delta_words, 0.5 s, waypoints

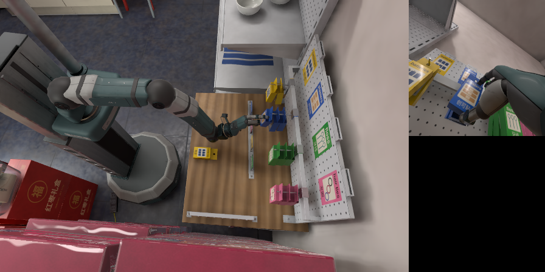R 188 800 422, 100 6 8, 7 -98 -19, 53, tips 15 0 125, 14 90 125, 7 45 65. Base. Camera 981, -7 91 41, 100 7 0

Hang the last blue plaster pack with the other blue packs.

R right 18 down 6 near 2 tipaway 0 close 15t500505501i501495501m500500500 B500500500
